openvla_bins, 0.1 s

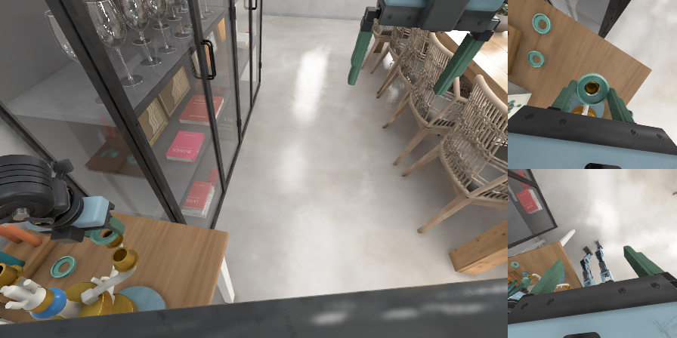R 209 -131 334, 1 66 75, 97 18 -17, 110. L -322 131 490, -2 50 87, 99 -8 7, 57. Base. Camera 668, 0 -66 -75

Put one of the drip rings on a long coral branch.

128 128 128 128 128 128 255 128 130 129 128 128 128 117 128 128 128
